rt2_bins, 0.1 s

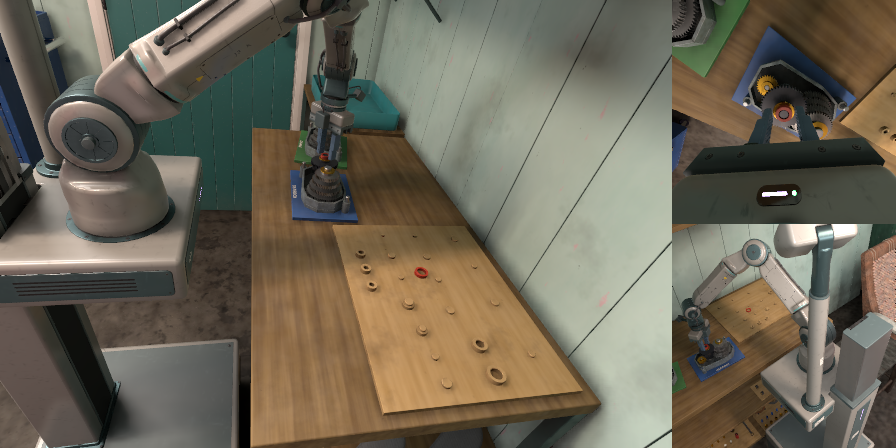R 477 307 905, -1 0 -100, 58 -82 0, 33. Base. Camera 262 -574 1341, 24 77 -59, 97 -19 15

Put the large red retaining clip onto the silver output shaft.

0 129 127 133 128 128 127 178 128 128 128
